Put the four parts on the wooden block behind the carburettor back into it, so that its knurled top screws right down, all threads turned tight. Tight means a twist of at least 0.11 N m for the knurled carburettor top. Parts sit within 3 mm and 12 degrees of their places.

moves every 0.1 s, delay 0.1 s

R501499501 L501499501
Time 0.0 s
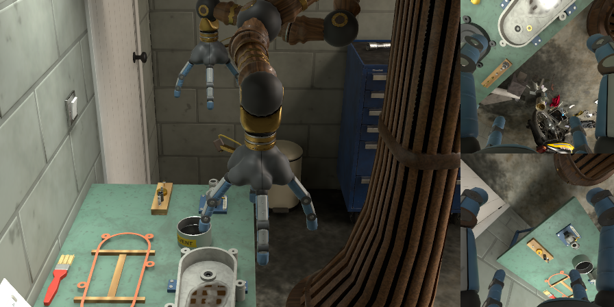C526 R486673710500600500503500400195t500390679i609500679m500609679r391500679e586610677 L516665499500600500497500600195t500610679i610500679m500390679r390500679e522587603

R501501501 L501501501
R502507501e497507500 L502506501e500507498
R502515502e497515500 L502513502e500515498
R501520501e497520500 L501519502e501520498
R501524501e498521501 L500523501e502522497
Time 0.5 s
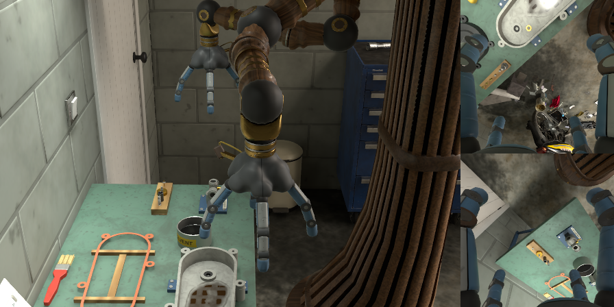C526 R486678710500600500503500400195t500390679i609500679m500609679r391500679e586614677 L517670499500600500497500600195t500610679i610500679m500390679r390500679e522591603

R501524501e498521501 L501523501e502522497
R501521501e498520500 L502520501e501520498
R502520501e497519500 L502519502e500520498
R502519502e497519500 L501518502e500520498
R501519501e497519500 L501518501e500520498
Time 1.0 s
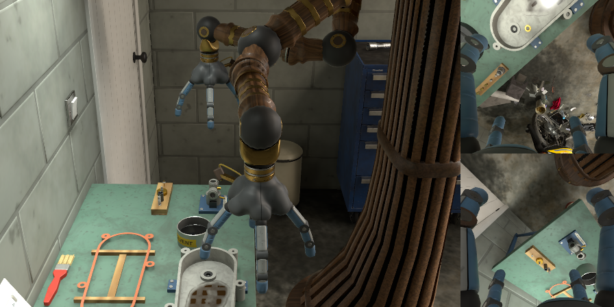C526 R487691710500600500503500400195t500390679i609500679m500609679r391500679e586626678 L516683499500600500497500600195t500610679i610500679m500390679r390500679e522603603

R501519501e497519500 L501518501e500520497
R501519501e497520500 L501519501e500520498
R501518501e497520500 L501518501e500520498
R501515501e497518498 L502514501e499518498
R502508501e497511498 L502507502e499511498
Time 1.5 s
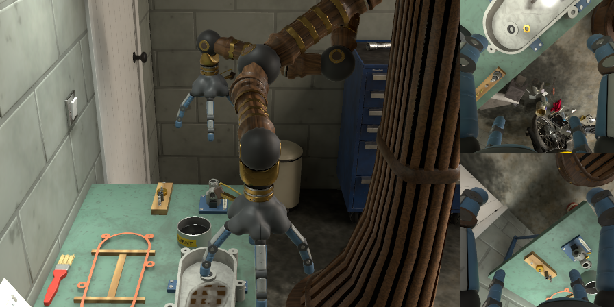C526 R486701710500600500503500400195t500390679i609500679m500609679r391500679e586637678 L516694499500600500497500600195t500610679i610500679m500390679r390500679e522614603

L501501502
hold
R501500502
hold
hold
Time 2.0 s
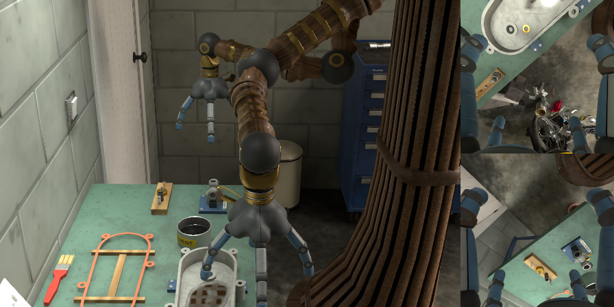C526 R487703710500600500503500400195t500390679i609500679m500609679r391500679e586640677 L516695499500600500497500600195t500610679i610500679m500390679r390500679e522617603

L499499506t500494500i494500500m500506500r506500500
R501499502 L496500513t500489500i489500500m500511500r511500500
R502499504 L491501523t500489500i488500500m500512500r512500500
R502499505 L487502534500499500500t500491500i489500500m500511500r511500500
R502498506 L484502543500497500500t500494500i489500500m500511500r511500500e495503537
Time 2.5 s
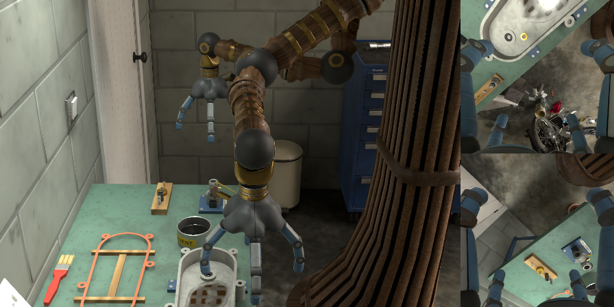C526 R487702710500600500503500400195t500390679i609500679m500609679r391500679e585640678 L513696506500600500497500600177t500599679i598500679m500402679r402500679e521618609

R502498507 L481503548500497500500t500495500i489500500m500511500r511500500e495501541
R502498508 L479504549500496500500t500494500i489500500m500511500r511500500e497501542
R503498508 L480504549500495500500t500493500i489500500m500511500r511500500e499500541
R503497508 L480503549501494500500t500492500i489500500m500512500r511500500
R503497509 L480503549501493500500t500492500i489500500m500512500r512500500
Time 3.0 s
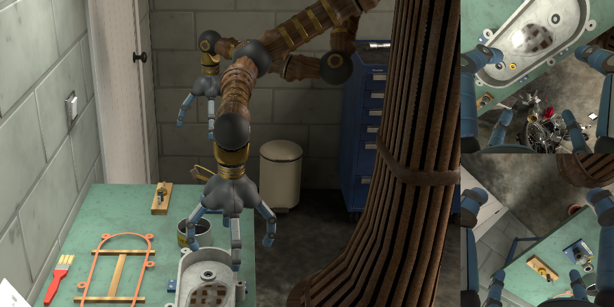C526 R487702714500600500503500400195t500390679i609500679m500609679r391500679e585641678 L502698532499600499488501599150t500588679i582500679m500418679r418500679e519620633

R503497511 L480504549501492499500t500492500i488500500m500512500r512500500
R503497512 L479504550501492499500t500491500i488500500m500512500r512500500e503493537
R503497512 L479503550500492500500t500491500i488500500m500512500r512500500e503491537
R503496512 L479503550500491500500t500491500i488500500m500512500r512500500e504491536
R504496512 L480504550501491500500t500491500i488500500m500512500r512500500e506492533
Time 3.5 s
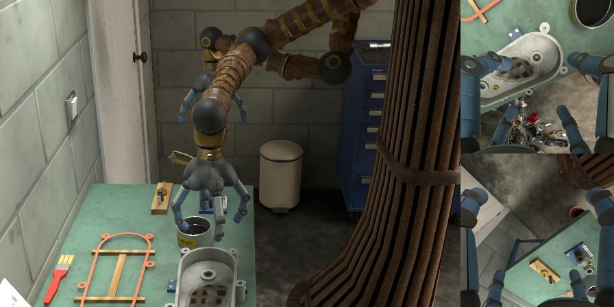C526 R488700720500600500503500400195t500390679i609500679m500609679r391500679e584642680 L489701560500600499472501596119t500575679i565500679m500436679r435500679e521617657

R504496512 L480503549501491500500t500489500i488500500m500512500r512500500e507491531
R503496512 L480503549500491500500t500488500i488500500m500512500r512500500e507490530
R503496512 L480503549500491500500t500488500i487500500m500513500r513500500e507490529
R503496513 L480503550500490500500t500487500i487500500m500513500r513500500e507490527
R504496514 L479503550500490500500t500487500i487500500m500513500r513500500e508490525
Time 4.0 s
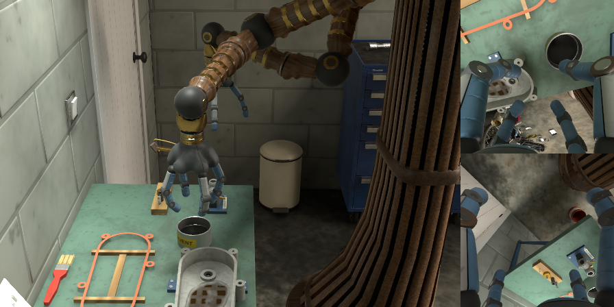C526 R489698726500600500503500400195t500390679i609500679m500609679r391500679e583643682 L477703587500600500455500589085t500558679i547500679m500453679r453500679e526612676

R504496514e492496500 L480504550500491500500t500487500i487500500m500513500r513500500e508490522
R504496513e490492496 L480504549500492501500t500487500i487500500m500513500r513500500
R503496512e490492495 L480503549500492501500t500487500i487500500m500513500r513500500
R503496512e490494496 L479503549501493500500t500487499i493500499m500507499r506500499
R503496512e491497500 L480503549501494500500t500487499i494500499m500506499r506500499
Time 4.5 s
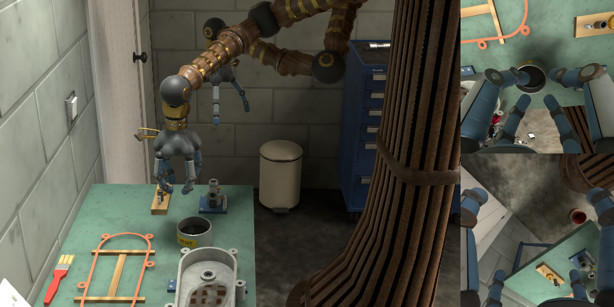C526 R491696733500600500503500400195t500390679i609500679m500609679r391500679e580641681 L465706615500600500440500580046t500538679i529500680m500472680r472500680e531606690

R503497511e493499502 L480504548500494500500t500496500i497500499m500503499r503500499
R503497511e492497500 L480504549500494501500t500496497i488500495m500512495r512500495
R503496510e491494498 L480504549500495501500t500499500i499500500m500501500r501500500
R503496509e490492496 L482507546t500496501
R503497509e490492496 L483513541501498501500t500499502
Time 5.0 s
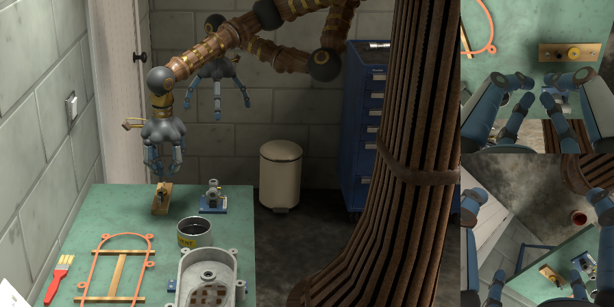C526 R492694739500600500503500400195t500390679i609500679m500609679r391500679e577639680 L453708642500600499432501573028t500528678i521500677m500480677r479500677e535603697

R503497508e492496499 L488521529t500496500
R503497506 L493525518t500494497i491500496m500508496r509500496
R503498506 L498523508t500497500i500500501m500499501r500500501e494507488
R502497506 L501516502i501500501m500498501r499500501e494502491
R502497505 L501509500i505500502r495500502
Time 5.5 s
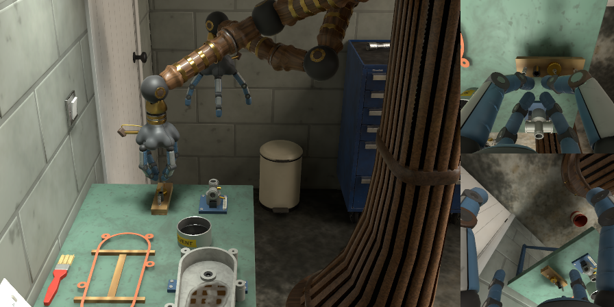C526 R493693744500600500503500400195t500390679i609500679m500609679r391500679e574638680 L448720654500600500431500572024t500523678i520500677m500480677r480500678e535606695

R502498504 L502506499500500500500
L502503499
R501499501 L501501499
hold
hold
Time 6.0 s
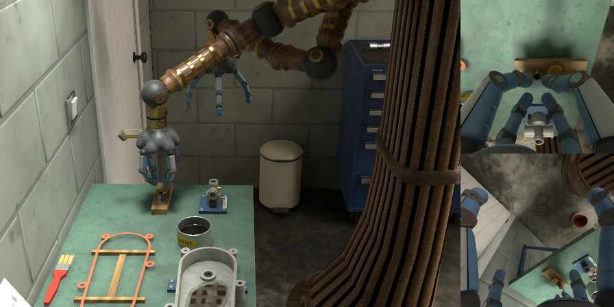C526 R493693745500600500503500400195t500390679i609500679m500609679r391500679e573638680 L448723654500600500431500572028t500524679i524500679m500476679r476500679e534607693

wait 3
R503499499 L502498500
hold
hold
L502499500
hold
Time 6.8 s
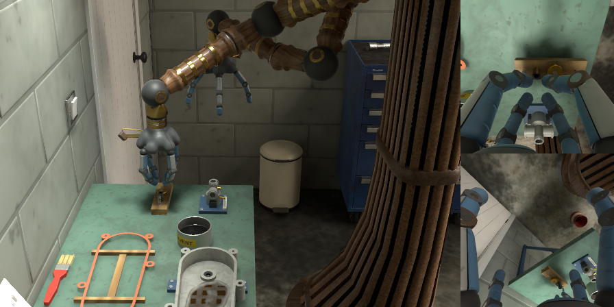C526 R493693745500600500503500400195t500390679i609500679m500609679r391500679e574638680 L448723654500600500431500572028t500524679i524500679m500476679r476500679e534607693

L501500500
L501504499
L501510498e494501491
L501517498e492505486
R501499500 L499521499e492507483
L501520499e493507484
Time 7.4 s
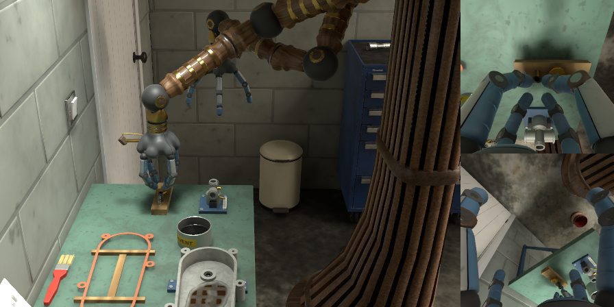C526 R493693745500600500503500400195t500390679i609500679m500609679r391500679e574638680 L448728653500600500431500572028t500524679i524500679m500476679r476500679e533608691

L501514499
L502508500
L502505500
L501502500
hold
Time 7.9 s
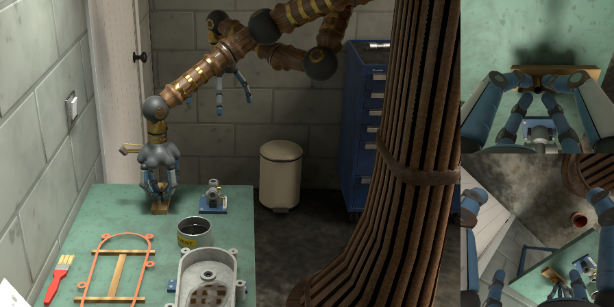C526 R493693745500600500503500400195t500390679i609500679m500609679r391500679e574638680 L448735653500600500431500572028t500524679i524500679m500476679r476500679e532611686

hold
L500500501
hold
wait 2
Lt500495500i495500500m500505500r505500500
hold
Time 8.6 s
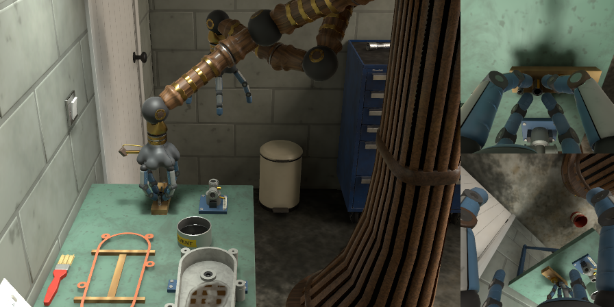C526 R493693745500600500503500400195t500390679i609500679m500609679r391500679e574638680 L447736653500600500431500572028t500524679i524500679m500476679r476500679e531612686

Lt500495500i495500500m500505500r505500500
Lt500495500i495500500m500506500r505500500
Lt500495500i495500500m500506500r505500500
Lt500494500i495500500m500506500r505500500
Lt500500499i499500499m500501499r506500499
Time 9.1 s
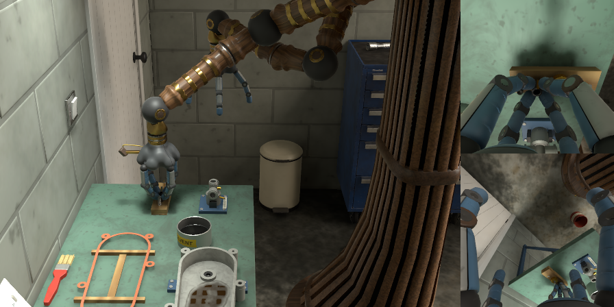C526 R493693745500600500503500400195t500390679i609500679m500609679r391500679e574638680 L447736653500600500431500572014t500517680i518500680m500483680r483500679e531612686

L501499500t500496497i495500497m500506496r504500497
Lt500493496i491500495m500511494r508500495
Lt500490495i486500493m500515492r512500493
L501496500m500514493
L502491500
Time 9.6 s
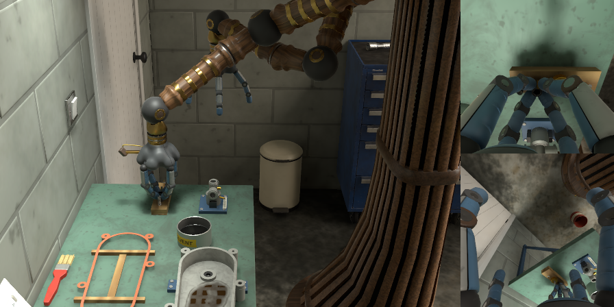C526 R493693745500600500503500400195t500390679i609500679m500609679r391500679e574638680 L447736653500600500431500572012t500516679i516500679m500484679r484500679e531612686

L502483500
L501473500
L503464500500499500500e499481514
L507456500500498500500e501474520
L516458500499496500500e506476524
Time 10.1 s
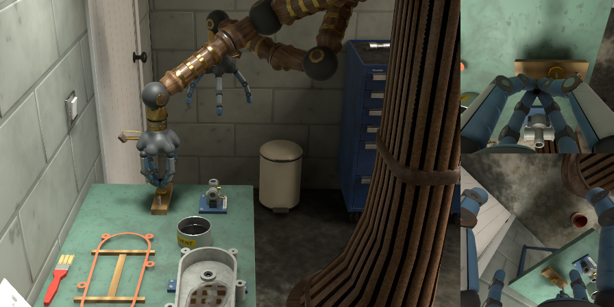C526 R493693745500600500503500400195t500390679i609500679m500609679r391500679e574638680 L448722653499600501430499571012t500516679i516500679m500484679r484500679e532605693

L529467500499494499500e513481526
L540479500500493499500e518487526
L547490500500493499500e522492525
L550497500499493499500e523496523
L550499500499493499500
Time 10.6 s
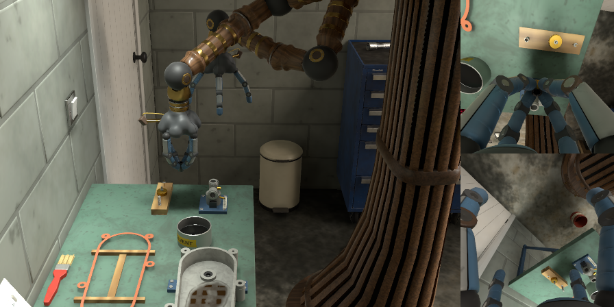C526 R493693745500600500503500400195t500390679i609500679m500609679r391500679e574638680 L467709654498600500422499563012t500516679i516500679m500484679r484500679e542594709

L547501500500495498500
L539501500500497498500
L529503499500498499500e510498508
L518507499e501496502
L509508500e496497498
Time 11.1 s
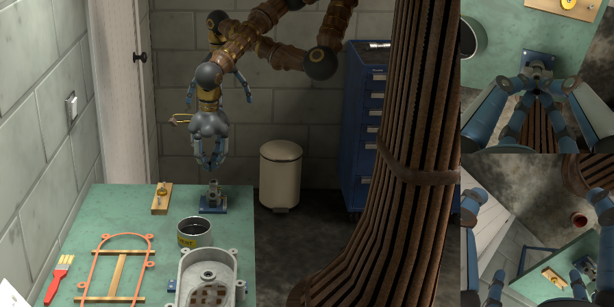C526 R493693745500600500503500400195t500390679i609500679m500609679r391500679e574638680 L488710654499600500418499557012t500516679i516500679m500484679r484500679e554593720

L504506499
L503505499
hold
L502501500
hold
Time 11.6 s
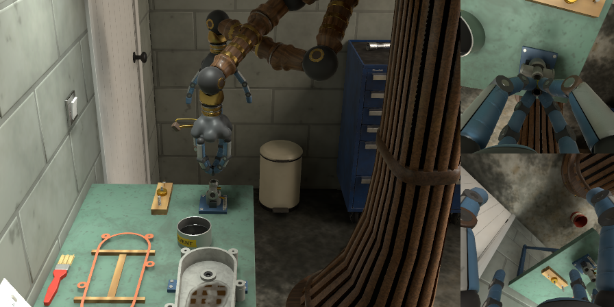C526 R493693745500600500503500400195t500390679i609500679m500609679r391500679e574638680 L489713654500600500418500557012t500516679i516500679m500484679r484500679e554593719

hold
hold
L501504499500498500500e494498497
L501509499500497500500e490496495
L501511499500498500500e489496494
L502511499500499500500e490497494
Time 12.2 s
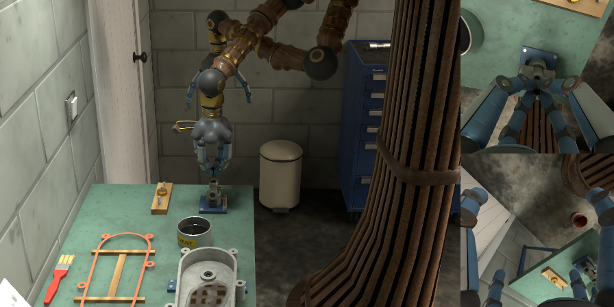C526 R493693745500600500503500400195t500390679i609500679m500609679r391500679e574638680 L489715654500600500416500555012t500516679i516500679m500484679r484500679e552592718

L502509500e491497494
L501508500e491497494
L501506500e493500495
L501504500
L501502499
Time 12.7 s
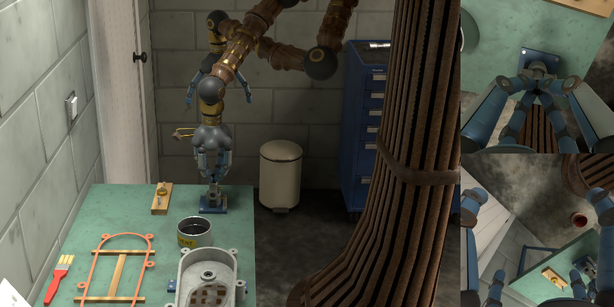C526 R493693745500600500503500400195t500390679i609500679m500609679r391500679e574638680 L489721654500600500416500554012t500516679i516500679m500484679r484500679e548590716

L501501499
hold
hold
Li494499497m500512493r506501497
Lt500506502i505500502m500498500r491501503
Lt500535509i550500510m500469508r445500510
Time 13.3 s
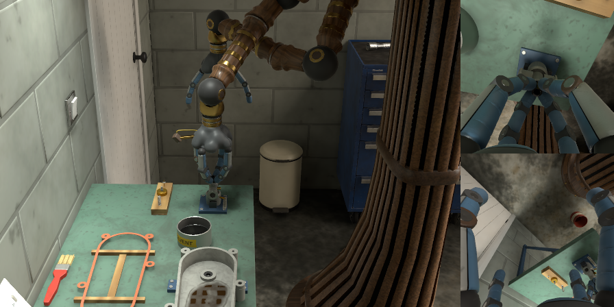C526 R493693745500600500503500400195t500390679i609500679m500609679r391500679e574638680 L489722654500600500416500554012t500516679i516500679m500484679r484500679e548591716

Lt500569507i596500499m500434507r400500498
Lt500581498i615500479m500417500r392499483
Lt500558493i587500470m500435494r422500474
Lt500527493r457500476
Lt500512496i518500487m500483494r480500486
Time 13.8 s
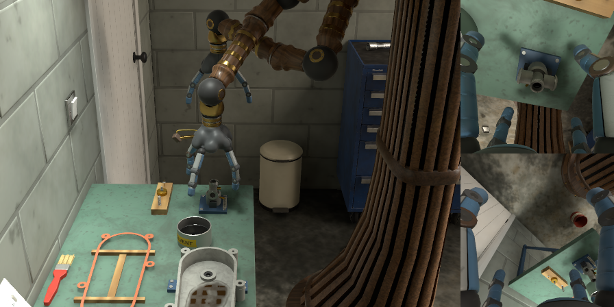C526 R493693745500600500503500400195t500390679i609500679m500609679r391500679e574638680 L489722654500600500416500554153t500590685i615500678m500417686r385500678e548591716

Lt500506498i507500494r489500491
Lt500506498
Lt500499499m500500499
L501496500t500488500m500506500
L501492500t500487500m500512500
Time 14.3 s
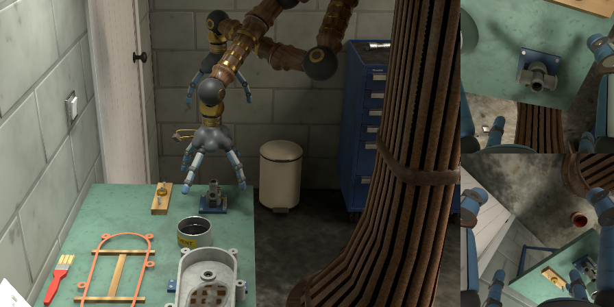C526 R493693745500600500503500400195t500390679i609500679m500609679r391500679e574638680 L489722654500600500416500554195t500610679i646500657m500391679r356500660e548591716

L498486501t500489500m500512500
L493482504t500493500m500512500
L484486510t500495500m500512500
L473494515t500496500m500512500
L464499519t500495500m500512500
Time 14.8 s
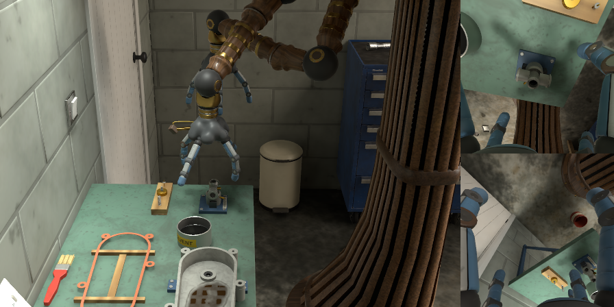C526 R493693745500600500503500400195t500390679i609500679m500609679r391500679e574638680 L485715656500600500416500554165t500593679i646500657m500408679r357500660e548587717

L459501522500501500500t500493500m500512500e485504486
L458501523500502501500t500492500m500512500e483505484
L458501523500502501500t500492500m500512500e483508482
L460503523t500492500m500512500e483512480
L463505521t500492500m500512500e482514477
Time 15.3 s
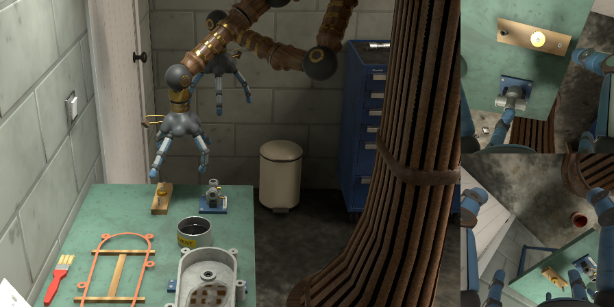C526 R493693745500600500503500400195t500390679i609500679m500609679r391500679e574638680 L462716668501600499417501556137t500583679i646500657m500426679r357500660e540589710

L472510516501501501500t500492500m500512500
L482517510t500491500m500512500
L492519505t500491500m500512500
L498514501t500489500m500512500
L501508500t500488500m500512498
